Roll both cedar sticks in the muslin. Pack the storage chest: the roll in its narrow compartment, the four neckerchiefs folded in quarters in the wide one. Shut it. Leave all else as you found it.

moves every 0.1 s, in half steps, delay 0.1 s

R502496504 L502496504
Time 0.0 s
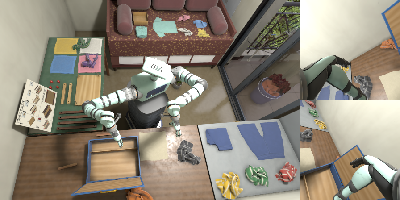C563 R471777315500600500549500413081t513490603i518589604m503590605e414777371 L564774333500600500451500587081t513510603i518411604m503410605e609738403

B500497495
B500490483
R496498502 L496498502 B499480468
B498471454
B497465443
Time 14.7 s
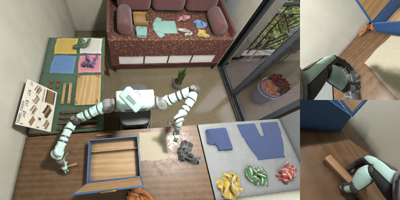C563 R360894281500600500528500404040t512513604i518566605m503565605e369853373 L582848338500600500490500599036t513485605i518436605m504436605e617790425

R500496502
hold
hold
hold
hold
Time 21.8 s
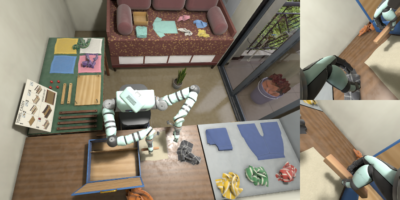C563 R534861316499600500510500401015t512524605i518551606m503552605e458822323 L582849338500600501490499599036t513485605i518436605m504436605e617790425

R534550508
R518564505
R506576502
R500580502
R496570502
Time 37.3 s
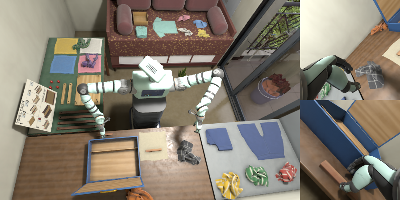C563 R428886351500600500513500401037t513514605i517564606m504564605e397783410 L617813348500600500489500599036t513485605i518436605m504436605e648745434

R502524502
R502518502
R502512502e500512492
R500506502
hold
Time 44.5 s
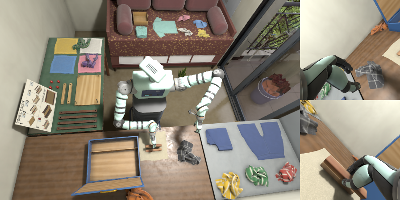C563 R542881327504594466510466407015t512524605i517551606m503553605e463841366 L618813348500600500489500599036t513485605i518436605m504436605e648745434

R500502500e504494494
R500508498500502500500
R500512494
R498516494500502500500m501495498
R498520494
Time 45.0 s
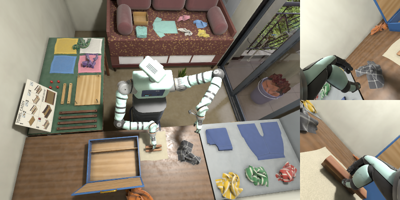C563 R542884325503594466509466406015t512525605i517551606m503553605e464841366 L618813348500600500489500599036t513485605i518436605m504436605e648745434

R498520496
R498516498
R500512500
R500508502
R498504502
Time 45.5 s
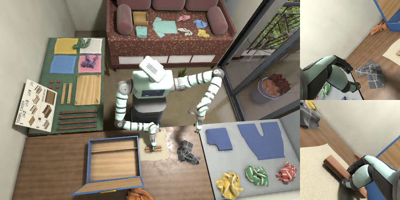C563 R542889324503594466508466406015t512524605i517551606m504553605e465842366 L618813348500600500489500599036t513485605i518436605m504436605e648745434

hold
R498500500
hold
hold
R498498502
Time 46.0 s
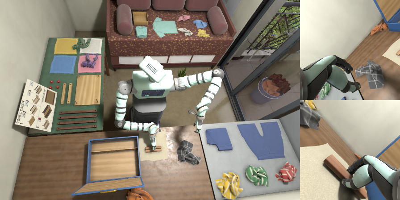C563 R542890324503594466508465407015t512525605i517552606m504553605e465842366 L618813348500600500489500599036t513485605i518436605m504436605e648745434

hold
hold
hold
R498496502
hold
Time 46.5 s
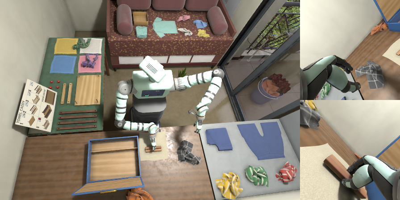C563 R542890324503594466508466406015t512525605i517552606m504553605e465842366 L618813348500600500489500599036t513485605i518436605m504436605e648745434

hold
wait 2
Rt502510498i500493498m500497499
Rt500501500i500499500m500499500
Rt500499500i500501500m500501500
Rt500499500i500502500m500502500
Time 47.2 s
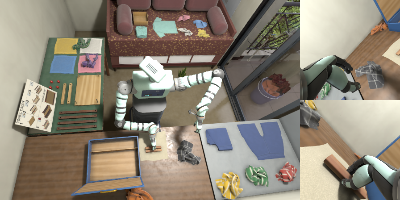C563 R542890324503594466508466406016t513523605i517552606m504553605e465842366 L618813348500600500489500599036t513485605i518436605m504436605e648745434

Rt500499500i500502500m500503500
Rt500498500i500503500m500503500
Rt500494499i500508499m500506500
Rt500496499i500507499
Ri501504500
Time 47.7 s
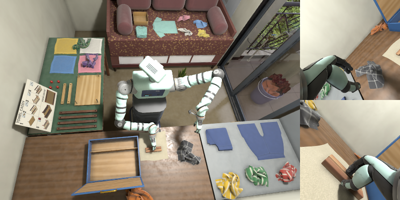C563 R542890324503594466508466406027t512519605i517558605m504558605e465842366 L618813348500600500489500599036t513485605i518436605m504436605e648745434

hold
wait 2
L500496502
L508494498498500502500
L523492491494498504500
L541494482490496505500
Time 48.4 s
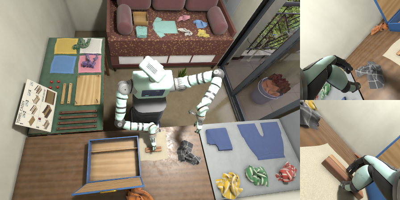C563 R542890324503594466508466406030t512518604i518561606m504561605e465842366 L619813348499600500490500599036t513485605i518436605m504436605e649746434

L557500477489496509500
L566514472489498511500e550586507
L562534463489502511500e552608495
L548560457491506512500e545624480
L519584445495512512500e533634454
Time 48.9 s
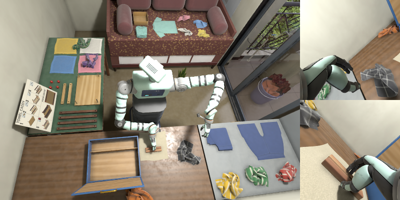C563 R542890324503594466508466406030t512518604i518561606m504561605e465842366 L635819338488599490488509599036t513485605i518436605m504436605e663773434

R498498500e500500500 L486604435500520508500e516638431
Re502500500 L442614427502530504500e495632408
L400616424502538500500e474618392
L368608429502546494500e454598383
L349592440501550488500e438578382
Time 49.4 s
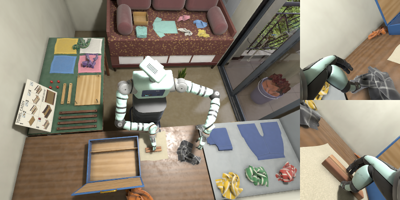C563 R542890324503594466508466406030t512518604i518561606m504561605e465842367 L621849319481598497515506599037t513485605i518436605m504436605e659806408

L344572453499550484500e428556390
L352556466497548482500e425538402
L373540477495542482500e430522418
L400526489495534484500e441512439
L432514494495524490500e458506460
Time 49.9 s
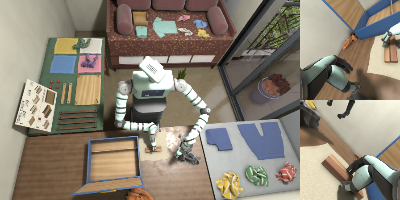C563 R542890324503594466508466406030t512518604i518561606m504561605e465842367 L584867308496600502557501582036t513485605i518436605m504436605e641815384

L464506498496512494500
hold
hold
R498478502506500500500 L496504500t500497500i500502500m500501500
R498462502512498501500 L492512498t500496500
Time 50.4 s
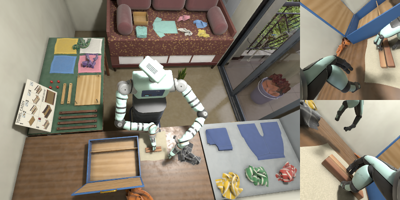C563 R542890324503594466508466406030t512518604i518561606m504561605e465842367 L577869307500600500563500578036t513485605i518436605m504436605e638815382

R492456494514490503500 L490514497t501488498i500507499m500504500
R485456485514484505500 L490514497t500498500i500501500m500501500
R479468479514478505500e464446466 L492512498t500502500m500501500
R475478475514474505500 L494508498
R473482473512472505500 L494504500500500502500m500501500
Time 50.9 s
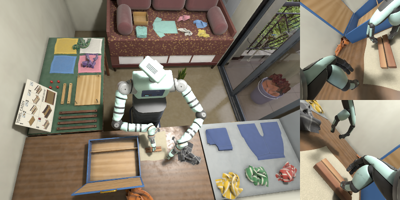C563 R539880322503598478520478405030t512518604i518561606m504561605e459834361 L575873306500600500563500578028t513480604i518440605m504438605e636818381

R473484473512472505500 L496504500
R475484473512472505500 L496504500
R475484473512472505500 L496504500
R473484473512472505500 L496504500
R474484471512470505500 L496504500
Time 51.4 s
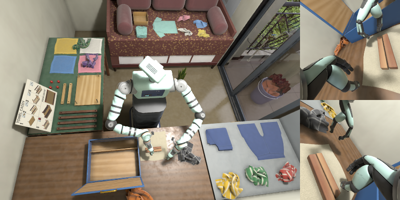C563 R533877314503599490546490412030t512518604i518561606m504561605e449820356 L574875305499600500563500578031t513482604i518439605m504439605e634819380

R476488471512470505500e491448485 L496506500
R477492473510472505500 L496506498
R481502473506472502500 L494508498
R483514473502470500500 L494510500
R483520473502468500500 L496512498
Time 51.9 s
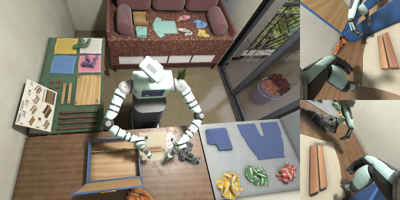C563 R526875306500600500569500428030t512518604i518561606m504561605e446808353 L573878304499600500563500578031t513482604i518439605m504439605e632821379

R486520471500470500500 L494512498
R487518475498474500500 L494508500
R491514483498480500500 L498506500
R495508490498486500500 L498504502
R496504496500490500500 L498500502
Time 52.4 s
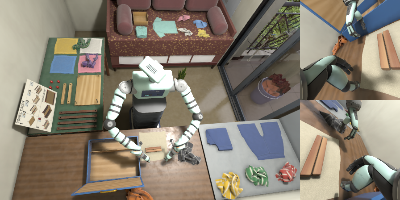C563 R523882298500600500586500448030t512518604i518561606m504561605e449810352 L572882303499600500563500578031t513482604i518439605m504439605e630823379

R498502500 L498498502
hold
hold
hold
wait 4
R500498504500496500500 L500500502500506500500
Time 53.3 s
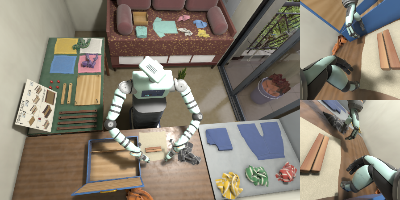C563 R522882298500600500587500451030t512518604i518561606m504561605e450811352 L572882303499600500563500578031t513482604i518439605m504439605e630823379

R502502506500490500500 L500502504500514500500
R502506508498484500500 L498504506500520500500
R501506510498480500500 L498506506500524500500
R501508510500478500500 L498508506500526500500
R504508508500478500500 L498508506498528500500
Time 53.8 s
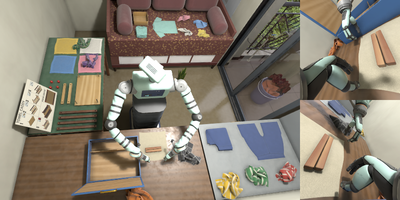C563 R523884299500600500592500461030t512518604i518561606m504561605e451814353 L572884304499600500574500568031t513482604i518439605m504439605e629824378

R504508508500478500500 L498506508498528500500
R504508508500478500500 L498508508500526500500
R502512508500482500500 L498512506500522500500
R502516508500486500500 L498516506500518500500
R500518506 L498520504
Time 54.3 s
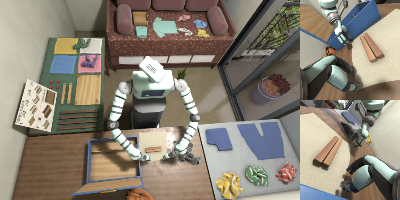C563 R524888300500600500598500482030t512518604i518561606m504561605e455820354 L571888305499600500589501546031t513482604i518439605m504439605e624827377

R500520504 L498518504
R500514504 L500514504500500498500
R500508504 L500508504
L500502502
hold
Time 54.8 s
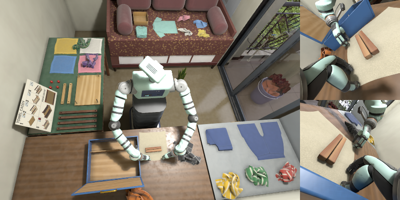C563 R524893301500600500599500484030t512518604i518561606m504561605e457823355 L571893306500600500590500543031t513482604i518439605m504439605e622829377

R500496502
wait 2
R500498502
R500500502 L500498502
hold
R500500504
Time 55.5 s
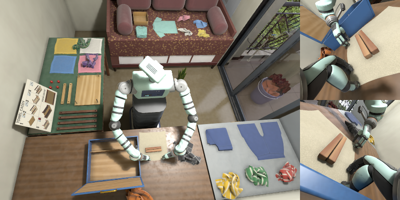C563 R524893301500600500599500484030t512518604i518561606m504561605e457823355 L571893305500600500590500544031t513482604i518439605m504439605e621829377

L500498504
R500502504
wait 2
Rt500502500i500497499m499498500 Lt500497500i500503500m500502500
Rt500504500i500494500m499495500 Lt500495500i500505500m500504500
R498500502i500495500 Li500505500m500505500
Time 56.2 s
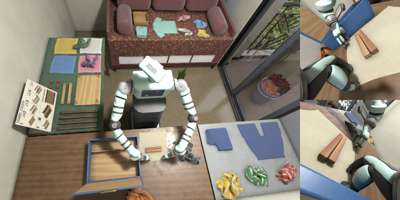C563 R524894301501600500599499484029t512518604i518560605m504560605e457823355 L571893306500600500590500544030t513482604i518439605m504440605e622829377

Rt500504500i500496500m500496500 Lt500496500i500505500m500505500
Rt500503500i500495500m500495500 Lt500496500i500505500m500505500
Rt500503500i500495500 Lt500496500i500505500m500505500
Rt500503500i500495500m500495500 Lt500496500i500505500m500505500
Rt500503500i500494500m500495500 Lt500496500i500505500m500505500
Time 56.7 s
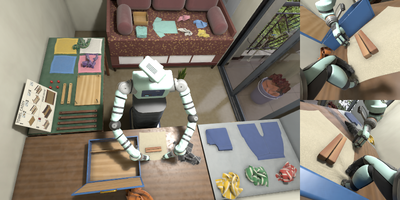C563 R524894301501600500599499484017t513523604i518553606m503553605e458823355 L571893306500600500590500544015t513475604i518448605m504447605e622829377

Rt500504500i500494500m500495500 Lt499496500i500505500m500505500
Ri500494499m500495500 Lt499496500i500506500m500505500
Rt500504500i500493499m500495500 Lt500496500i500506500m500505500
Rt500504500m500495500 Lt500495500m500505500
Rt500504500i500495499m500495500 L498498502t500495500i500503499
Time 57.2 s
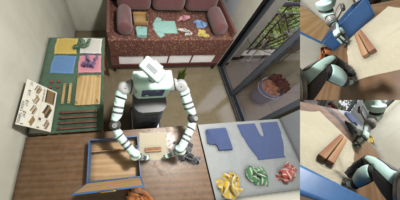C563 R524894301500600500599500484005t513527604i518545605m503545605e458823355 L571893306500600500590500544002t513470605i518455606m504455605e622829377

Rt500505500i500494499m500495500 Lt500495500
Rt501506500m500495500 L500498502t500497499i500503499m500501499
Rt500506500i500496499 Lt501491496i499509497m500503498
Rt500504500i499499500m501499500 L500500502t502485494i498513495m500505498
Rt501510497i499494498m501496498 Lt502484493i498513494m500506497
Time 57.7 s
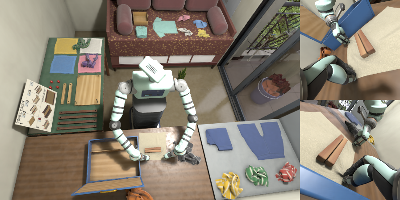C563 R524893301500600500599500484000t512530605i518541605m503539606e458823355 L571893306500600500590500544000t512465604i518458605m504459605e621829377

Rt502517494i498490496m501494497 L500500500m500505498
Rt502521492i498487494m501493496
L500500502m501504498
Lt503487495i496508496
R498500504
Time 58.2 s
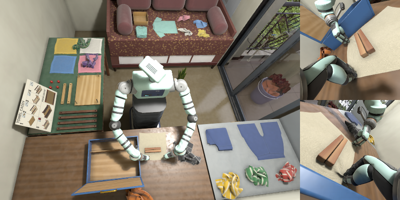C563 R524893301500600500599500484000t513531606i519540605m506539606e458823355 L571894305500600500590500544000t512462603i520463604m503460604e621830377

Li496507497
hold
L500502504
hold
R500502502 L500500502
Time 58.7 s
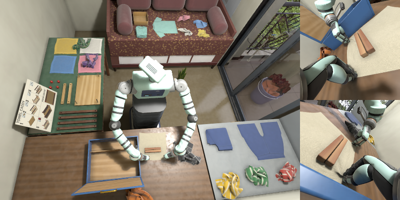C563 R524893301500600500599500484000t513531606i519540605m506540606e457823355 L571894305500600500590500544000t512460603i520464604m503461604e621830377

R500502502
hold
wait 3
R498500504
hold
R500500502
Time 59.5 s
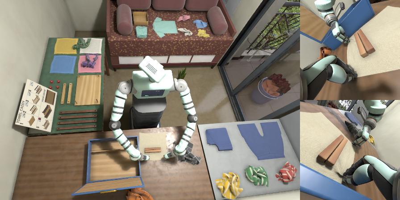C563 R524893301500600500599500484000t513531606i519540605m506540606e457823355 L571894305500600500590500544000t512460603i520464604m503461604e621830377

L500502504
R500502502
L500500502
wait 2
L498498502t502492496i496505497m500502499
L496496502500502500500t501504500i498494501m500492501
L494492500500504500500t501518502i499482502m499480503
L494490498t502521502i501478501m499481501
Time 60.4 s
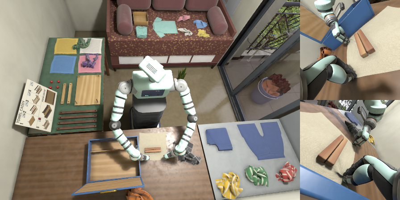C563 R524893301500600500599500484000t513531606i519540605m506540606e458823355 L571894305500600500590500543000t511459602i518462604m503459604e621830377

L494490500500504500500t502521503i500481502m500486501
L492490500i499490500m501494499
L492492498t500505500m501497500
L492494498
L490496497
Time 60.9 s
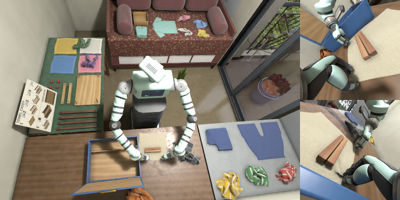C563 R524893301500600500599500484000t513531606i519540605m506540606e458823355 L569892305500600500591500541029t513481604i518440605m503440605e619829376

L490498497
L490498497
L490498497
L494500500
L498504500
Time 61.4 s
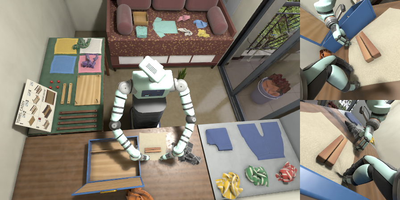C563 R524893301500600500599500484000t513531606i519540605m506540606e458823355 L566892303500600500591500541030t513482604i517439605m503439605e617829375

L498504500
L498504502
L500502502
hold
hold
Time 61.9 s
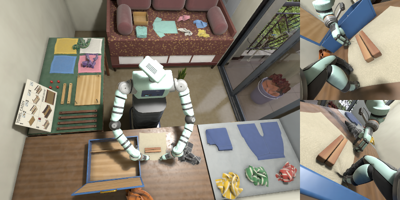C563 R524893301500600500599500484000t513531606i519540605m506540606e458823355 L566894303500600500591500541030t513482604i517439605m503439605e615829374

L500500502
hold
hold
L502502502
hold
Li501500500
L500500502500500500500
hold
Lt500500501
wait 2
Lt500495500i499504500m500505500
L498500502t500493500
L496500500i500504500m500505500
L494500500t500494499i500505500m500505500
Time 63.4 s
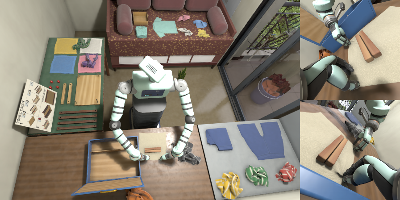C563 R524893301500600500599500484000t513531606i519540605m506540606e458823355 L565893303500600500591500541025t512480605i518442605m503443605e615829374

L494500500t500493499m500505500
L494500500i500505500m500505500
L494500500i500505500m500505500
L494500500t500496500i500505500m500505500
L494500500i500505500m500505500
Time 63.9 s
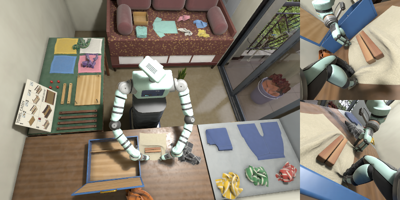C563 R524893301500600500599500484000t513531606i519540605m506540606e458823355 L564894302500600500591500541010t513472604i518449605m503450605e614829374

L494500500t500496500i500505500m500505500
L494500500t500496500i500505500m500505500
L496500498t500495500i500505500m500505500
L496502500t500495500i500505499m500505500
Lt500494500i500505499m500505500
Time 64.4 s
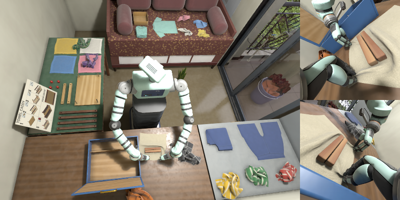C563 R524893301500600500599500484000t513531606i519540605m506540606e458823355 L562894302500600500591500541000t512468605i518457606m503458605e612829373

L500502502t500494499i500502499m500501499
Lt501488496i499507498m500503498
Lt502482493i498511496m501506497
Lt502479491i498514494m501508496
hold
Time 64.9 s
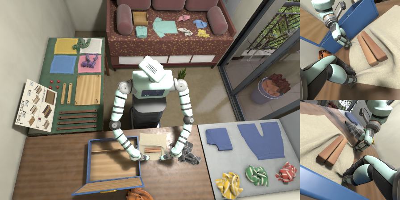C563 R524893301500600500599500484000t513531606i519540605m506540606e458823355 L562893302500600500591500541000t512468605i518458605m504459606e612829373

hold
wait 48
R498496504 L500496504
R498490506 L500490508
R499482510 L499480512
R499474512 L499472514
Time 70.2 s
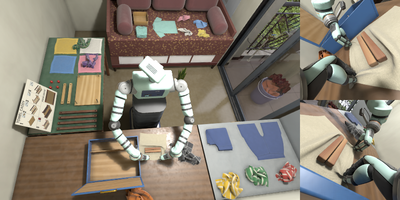C563 R524892301500600500599500484000t513531606i519540605m507540606e457823355 L562893302500600500591500541000t512468605i518459605m504459606e613829373

R497472514 L499468518
R497474518 L499470518
R497476518 L499474518
R499478518 L499476520
R499480520 L497478522
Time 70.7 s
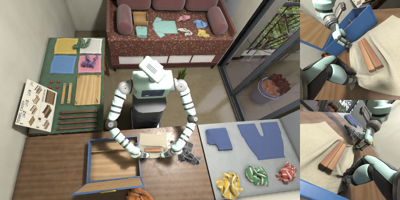C563 R523886305500600500599500484000t513531606i519540605m507540606e450818355 L562885307500600500591500541000t512468605i518459605m504459606e621826375

R497482524 L497480524
R497484526 L496482528
R497484526 L498484528
R499488526 L498488528
R498492528 L496492530
